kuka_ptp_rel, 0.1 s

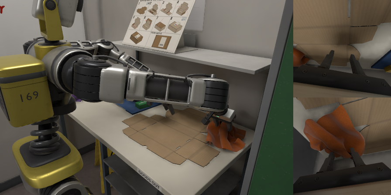R joints 80 40 -103 68 70 -42 38, 637 -281 65, 52 3 -86, -6 100 0, 50. L joints 88 6 -120 68 72 -45 63, 587 5 56, 45 -11 -88, 24 97 0, 50. Torso joints 443. Base. Camera -172 -666 550, 61 69 -39, 75 -66 0

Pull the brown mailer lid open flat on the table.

R: PTP_REL {A1 -1.83, A2 -2.25, A3 0.58, A4 -4.33, A5 1.23, A6 1.38, A7 -2.34}
L: PTP_REL {A1 -3.21, A2 -3.83, A3 1.74, A4 -9.07, A5 3.29, A6 0.41, A7 -7.32}
